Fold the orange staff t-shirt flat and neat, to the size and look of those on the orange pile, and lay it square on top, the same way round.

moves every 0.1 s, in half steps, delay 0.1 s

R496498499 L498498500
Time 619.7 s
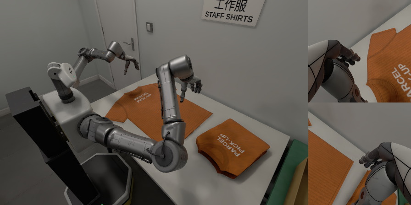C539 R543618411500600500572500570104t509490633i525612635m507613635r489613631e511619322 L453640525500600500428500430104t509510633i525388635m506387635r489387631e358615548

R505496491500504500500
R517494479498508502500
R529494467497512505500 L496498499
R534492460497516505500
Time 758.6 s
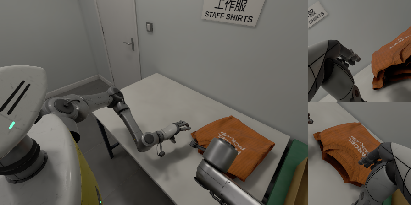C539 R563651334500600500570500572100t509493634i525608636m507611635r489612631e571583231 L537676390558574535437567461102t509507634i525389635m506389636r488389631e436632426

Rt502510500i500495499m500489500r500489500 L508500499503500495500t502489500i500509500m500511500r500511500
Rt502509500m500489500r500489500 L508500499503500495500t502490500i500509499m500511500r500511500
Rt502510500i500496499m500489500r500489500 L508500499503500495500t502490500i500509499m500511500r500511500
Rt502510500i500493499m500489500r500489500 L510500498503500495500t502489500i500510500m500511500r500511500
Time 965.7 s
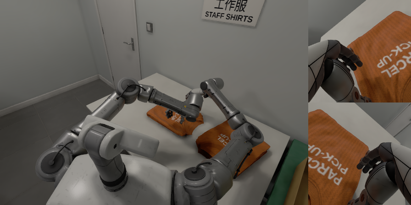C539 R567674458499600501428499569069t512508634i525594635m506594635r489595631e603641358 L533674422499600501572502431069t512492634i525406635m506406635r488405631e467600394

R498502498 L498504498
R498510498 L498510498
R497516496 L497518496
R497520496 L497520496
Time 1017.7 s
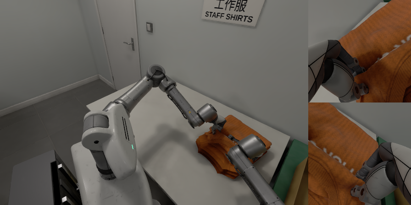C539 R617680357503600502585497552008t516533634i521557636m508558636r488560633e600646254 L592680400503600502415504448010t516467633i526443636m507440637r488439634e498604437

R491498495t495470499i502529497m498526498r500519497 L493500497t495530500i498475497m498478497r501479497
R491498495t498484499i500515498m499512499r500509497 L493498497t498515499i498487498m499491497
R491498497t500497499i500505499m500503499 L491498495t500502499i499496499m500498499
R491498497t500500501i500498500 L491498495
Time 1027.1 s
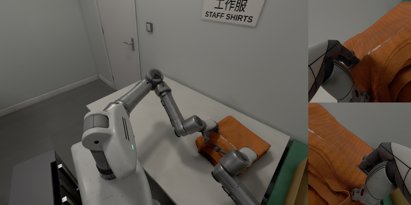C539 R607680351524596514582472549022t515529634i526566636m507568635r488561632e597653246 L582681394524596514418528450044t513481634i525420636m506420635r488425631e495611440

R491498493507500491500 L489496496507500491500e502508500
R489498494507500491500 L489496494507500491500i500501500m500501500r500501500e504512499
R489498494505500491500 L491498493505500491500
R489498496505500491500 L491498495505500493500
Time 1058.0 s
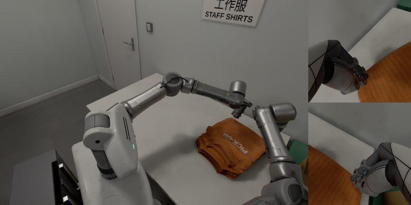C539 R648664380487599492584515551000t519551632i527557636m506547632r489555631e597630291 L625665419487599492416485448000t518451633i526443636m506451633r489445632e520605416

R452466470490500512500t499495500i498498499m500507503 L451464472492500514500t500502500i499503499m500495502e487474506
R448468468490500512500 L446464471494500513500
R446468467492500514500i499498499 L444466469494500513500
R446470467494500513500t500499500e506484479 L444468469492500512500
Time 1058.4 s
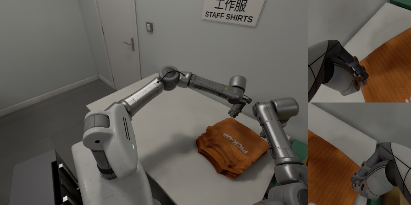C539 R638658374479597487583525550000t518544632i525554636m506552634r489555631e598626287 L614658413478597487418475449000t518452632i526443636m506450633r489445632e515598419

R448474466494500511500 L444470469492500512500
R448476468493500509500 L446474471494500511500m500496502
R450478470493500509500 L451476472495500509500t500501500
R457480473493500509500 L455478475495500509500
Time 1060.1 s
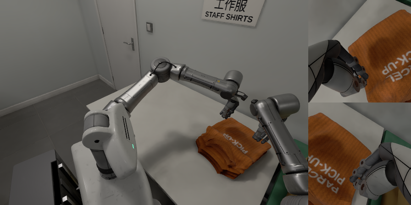C539 R622650364468593480579537548000t519549631i528554635m507552634r489555631e600622278 L597650403468593481421463451000t518454632i526444636m506447635r489445632e506589425

R491498495 L491498495
R482502491502500498500 L484502491
R475504484t500501500i499499500m501500500e504500475 L475504486502500498500
R470504481504500497500t503515494i497490496m500495498e504488467 L471506485501500496500
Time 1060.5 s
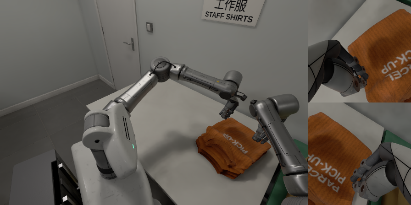C539 R620650363469593480580537548000t518544631i527556636m506553635r489555631e600623277 L596650402468593481421463451000t518454633i526444636m506447635r489445632e505589426

R468504479504500497500t506528486i495482491m499491495e504486467 L466504481501500496500e480492512
R464508478502500498500t506527486m499491495 L462506480501500496500
R461508476501500496500t504517491i499486494m500495497 L460508478503500495500
R459510476503500495500t502508496i506490497m501500500 L458512479
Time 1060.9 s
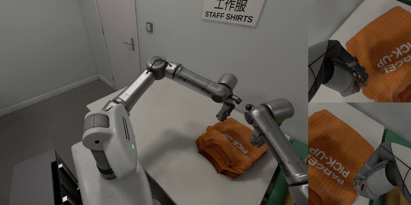C539 R614652359471594482580534549000t519549630i518557636m505549633r489555631e601621269 L590652398471594482420466451000t518454633i526444636m506447635r489445632e500586429

R459508475503500495500t500499499i507495499m500502501 L457510477502500498500
R457510475504500497500t499492502i500500501m500504502 L457508477501500496500
R459508475502500498500 L457508477503500495500
R461508476502500498500 L460508478503500495500t500498500
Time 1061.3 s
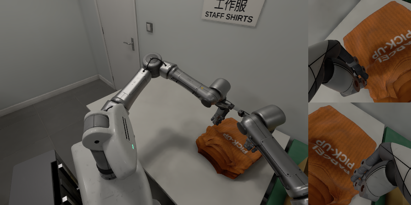C539 R606654354475596485582530550000t518547630i526557636m506551633r489555631e602623263 L582654394474595484419469450000t518454633i526444636m506447635r489445632e495585432

R464508478502500498500t500499500i499498499m500501500 L464508480e487494506
R466506479502500498500t503516493i497489495m500495497 L466508481502500498500
R471506483502500498500t498491502i500501500m500501500 L471506485502500498500
R475504484502500498500t498491503i501502501m500502501 L475504486i499503499
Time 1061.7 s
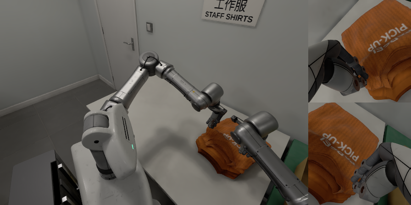C539 R599656349477596486582527550000t518545630i525555635m506553634r489555631e602625258 L575656390477596486418473450000t518453633i526443636m506447635r489445632e491584434

R484502491t498491503 L484502491500500498500
R493500495 L491500495
Rt500501500
Ri499499499
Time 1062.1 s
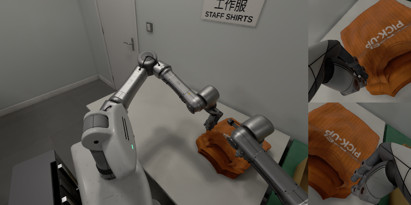C539 R596657347478597487583526550003t516536633i526557636m506555635r489555631e602626256 L571657388478597486418474450000t518453633i526444636m506447635r489445632e490584435

hold
Rt500501501
R498500500t501504499i499496499m500498499 L498500500
R502506500500500498500t504519493i497488495m500494497 L502508502
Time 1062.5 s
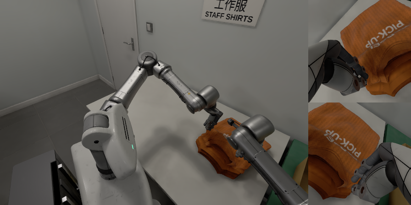C539 R596657347478597487583526550001t516538634i525555635m506555635r489555631e602626256 L571657388478597486418474450000t518453633i526444636m506447635r489445632e490584435

R506512501502500498500t507532484i495480490m499490494 L507516503502500498500
R510518500502500498500t507531484i496481490m499491495 L509522505t500499499
R512522500502500498500t504521490i497486493m500495497 L509524505502500498500
R512524500501500496500t502510495i498490495m501500500 L509528505503500495500
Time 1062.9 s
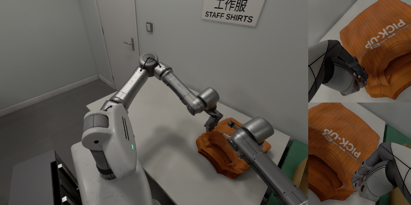C539 R598660348479597487583524550000t518547630i524554635m505548631r489555631e602627255 L573661389479597487418475449000t518454633i526444636m506447635r489445632e491586435

R512524500503500495500t501502499i501494498m501503502 L509528505
R510526500503500495500t499494501i504498500m500505503 L507530505503502495500
R509528503t499492502i500501501 L507530505503500495500
R507526503501500496500i500501500m500504502 L505530503501500496500
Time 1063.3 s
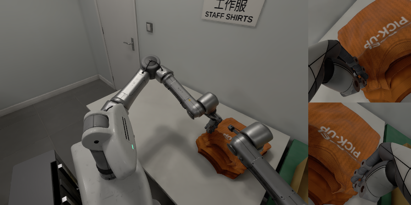C539 R601666348482598489583521551000t518543631i526554635m506551633r489555631e601631254 L575667390481598489417478449000t518454632i526444636m506447635r489445632e493590436

R505526503501500496500t500498500i499499499 L505528503501500496500e508518501
R503526504t503516495i498490496m500496498 L503526504
R502522502502500498500t506530486i496483491m500491495 L502522502502500498500
R502518502502500498500t507531484i496482490m499491494 L502520502502500498500
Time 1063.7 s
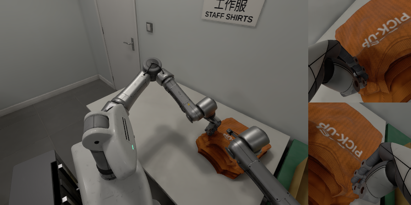C539 R602672349483598490584520551000t518543631i525552635m506552634r489555631e601635254 L577673391483598490416481449000t518454632i526444636m506447635r489445632e494593436

R502518502502500498500t504520490i497487493m499495497 L500518502
R500516500502500498500t502510495i499490495m500499499 L498516502502500498500
R498510500t500500499i499495498m501503502 L498512500
R498504500t499494502i497498500m501503502r500496500 Lt501497499i499507498m501504499r500504500
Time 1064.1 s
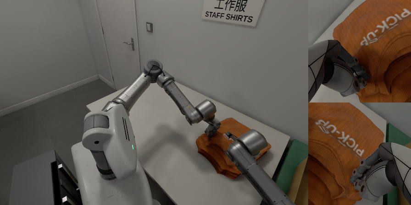C539 R603675349485598491584518551000t519548629i527554635m505549632r489555631e601638253 L577677391485598491416482449000t518454632i526444636m506447635r489445632e495596436

Rt502510496i496488496m500498500 Lt504482493i496515494m500508497
Rt505524488i494480490m500493497r500497500 Lt507469485i494522490m499512495
Rt506527486i494479489m500493496 Lt508464480i493524488m499512493
Ri494479489 Lt507466481i493524488
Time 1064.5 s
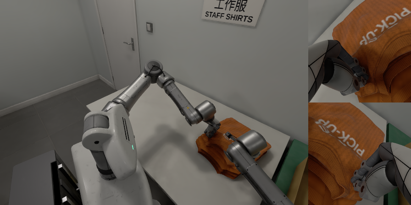C539 R603676349485598491584518551000t518547630i526553635m507548632r489551631e601638253 L577677391485598491416482449000t518451632i526445636m508450635r489449632e495597436

Rt505526487 Lt504466481i493526487m497510494
Ri494478489m498494497 L500498500t504467482
Rt503527486i493477488 L500498502t504468481
Rt503527486i493476488m498493497 Lt504468481
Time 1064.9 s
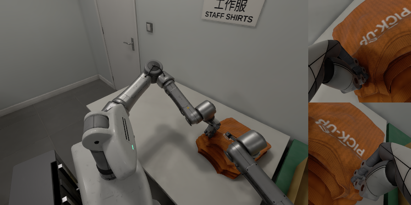C539 R603676349485598491584518551000t519549630i525554636m507548632r489551631e601638253 L578677391485598491416482449000t519448632i527443637m506457631r489449632e495597436

Rt503528485 Lt504469481
Rt503528485 Lt504469481
Rt503529485m498492496 Lt504469481
Rt503529485 L498500498t504469481
R498500498t503529484i492476487 L498502498t504469481
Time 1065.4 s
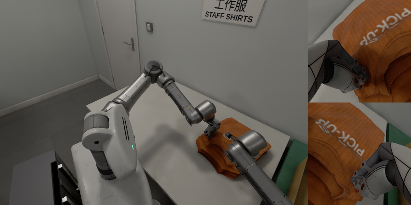C539 R603676349485598491584518551000t519549631i526554636m507547633r489551631e601638253 L578677391485598491416482449000t519448632i527443637m506457631r489449632e495597436

R496502499t503529483 Lt504469481
R496504499t503528484 Lt504469481
Rt503528484 L496500499t504469481
R498502500t503528484 L496502499t504469481
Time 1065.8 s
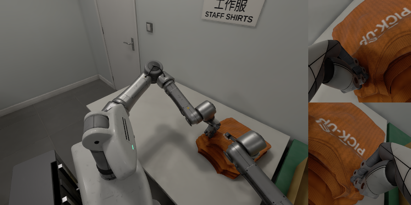C539 R603677349485598491584518551000t519550631i527555636m506545632r489551631e601639253 L578678391485598491416482449000t519448632i527443637m506457631r489449632e496597436

Rt503528484 L498504500t504469481
Rt503528484 L498502500t504469481
R498498498t503527484 Lt504469481
R498500498t503527484 L498500498t504469481
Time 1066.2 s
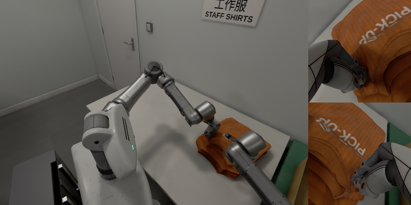C539 R603677349485598491584518551000t519551631i527555636m506544632r489551631e601639253 L577679391485598491416482449000t519448632i527443637m506457631r489449632e496598437

Rt503527484 L498502498t504469481
Rt503527484 Lt504469481
Rt503527484 Lt504469481
Rt503527484 L498500500t504469481
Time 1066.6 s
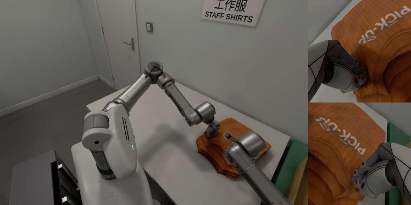C539 R603677349485598491584518551000t519551631i527555636m506544632r489551631e601639253 L577679391485598491416482449000t519448632i527443637m506457631r489449632e496598437

Rt503527484 Lt504469481
Rt503527484 Lt504469481
Rt503527484 L498498498t504469481
Rt503527484 Lt504469481
Rt503527484 Lt504469481
Rt503527484 Lt504469481
Rt503527484 Lt504469481
Rt503527484 Lt504469481
Rt503527484 Lt504469481
Rt503527484 Lt504469481
Rt503527484 Lt504469481
Rt503527484 Lt504469481
Rt503527484 Lt504469481
Rt503527484 Lt504469481
Rt503527484 Lt504469481
Rt503527484 Lt504469481
Rt503527484 Lt504469481
Rt503527484 Lt504469481
Rt503527484 Lt504469481
Rt503527484 Lt504469481
Rt503527484 Lt504469481
Rt503527484 Lt504469481
Rt503527484 Lt504469481
R498500498t503527484 L498500500t504469481
R498504498t503527484 L498504500t504469481
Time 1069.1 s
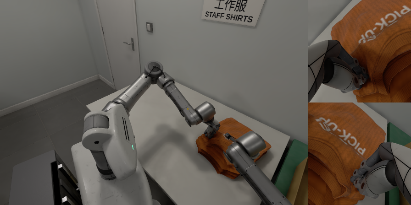C539 R603677349485598491584518551000t519551631i527555636m506544632r489551631e601639253 L577679391485598491416482449000t519448632i527443637m506457631r489449632e496598437

R498506500t503527484 L496510499t504469481
R498506500t503527484 L496512499t504469481
R498506500t503527484 L498512498t504469481
R498504500t503527484 L498508498t504469481
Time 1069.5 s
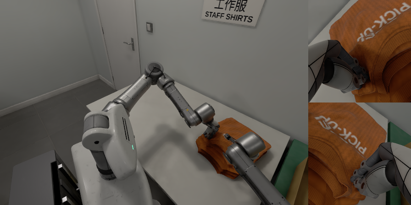C539 R603679349485598491584518551000t519551631i527555636m506544632r489551631e600640253 L577682391485598491416482449000t519448632i527443637m506457631r489449632e496600437

R498502500t503527484 L498506498t504469481
Rt503527484 Lt504469481
R498500498t503527484 Lt504469481
Rt503527484 L496500501t504469481
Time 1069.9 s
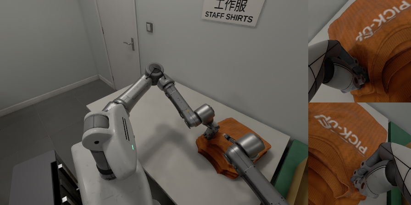C539 R603680349485598491584518551000t519551631i527555636m506544632r489551631e600640253 L577683391485598491416482449000t519448632i527443637m506457631r489449632e496601437

Rt503527484 L496502501t504469481
R498500500t503527484 L498502498t504469481
Rt503527484 L498502498t504469481
Rt503527484 L498502498t504469481
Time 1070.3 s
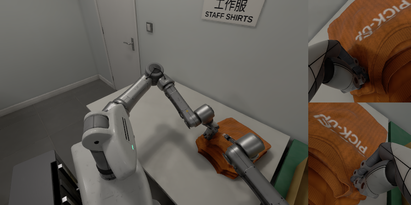C539 R603680349485598491584518551000t519551631i527555636m506544632r489551631e600641252 L577683391485598491416482449000t519448632i527443637m506457631r489449632e496601437

Rt503527484 Lt504469481
R498500498t503527484 Lt504469481
Rt503527484 L498500500t504469481
Rt503527484 Lt504469481
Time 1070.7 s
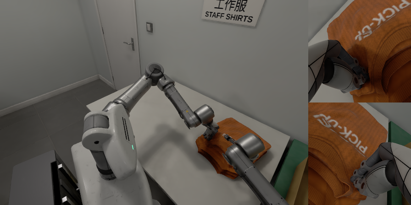C539 R603680349485598491584518551000t519551631i527555636m506544632r489551631e600641252 L577684391485598491416482449000t519448632i527443637m506457631r489449632e496601437

Rt503527484 Lt504469481
Rt503527484 Lt504469481
Rt503527484 Lt504469481
Rt503527484 Lt504469481
Rt503527484 Lt504469481
Rt503527484 Lt504469481
Rt503527484 Lt504469481
Rt503527484 Lt504469481
Rt503527484 Lt504469481
Rt503527484 Lt504469481
Rt503527484 Lt504469481
Rt503527484 Lt504469481
Rt503527484 Lt504469481
Rt503527484 Lt504469481
Rt503527484 Lt504469481
Rt503527484 Lt504469481
Rt503527484 Lt504469481
Rt503527484 Lt504469481
Rt503527484 Lt504469481
Rt503527484 Lt504469481
Rt503527484 Lt504469481
Rt503527484 Lt504469481
Rt503527484 Lt504469481
Rt503527484 Lt504469481
Rt503527484 Lt504469481
Rt503527484 Lt504469481
Rt503527484 Lt504469481
Rt503527484 Lt504469481
Rt503527484 Lt504469481
Rt503527484 Lt504469481
Rt503527484 Lt504469481
Rt503527484 Lt504469481
Rt503527484 Lt504469481
Rt503527484 Lt504469481
Rt503527484 Lt504469481
Rt503527484 Lt504469481
Rt503527484 Lt504469481
Rt503527484 Lt504469481
Rt503527484 Lt504469481
Rt503527484 Lt504469481
Rt503527484 Lt504469481
Rt503527484 Lt504469481
Rt503527484 Lt504469481
Rt503527484 Lt504469481
Rt503527484 Lt504469481
R496500499t503527484 L496500499t504469481
R494500499t503527484 L493500497t504469481
R493500497t503527484 L491500497t504469481
R493498497t503527484 L493500497t504469481
